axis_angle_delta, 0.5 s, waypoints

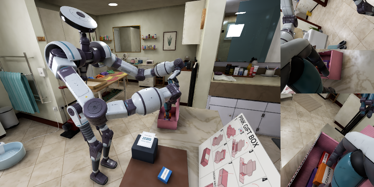R 718 19 79, 0 0 -100, -13 99 0, 27, tips 21 26 153, 22 90 155, 8 56 79. L 736 308 178, 38 -30 -87, 63 78 0, 17, tips 21 -32 153, 23 -84 155, 9 -54 93. Base. Camera 835 -812 585, -34 86 -38, 93 36 -3

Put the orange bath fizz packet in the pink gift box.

right position: 0.2 0.1 -3.4; rotation: 0.31 -0.94 -0.17 0.2; gripper: 1.3; thumb: 0.0 0.2 -0.1; index: 0.0 -0.2 -0.1; middle: 0.0 0.0 0.1
left position: 0.0 0.0 0.1; rotation: -0.37 -0.92 -0.15 0.1; gripper: 1.7; thumb: 0.0 0.0 0.0; index: 0.0 0.1 0.0; middle: 0.0 0.0 0.0
base: 0.0 0.0 0.0
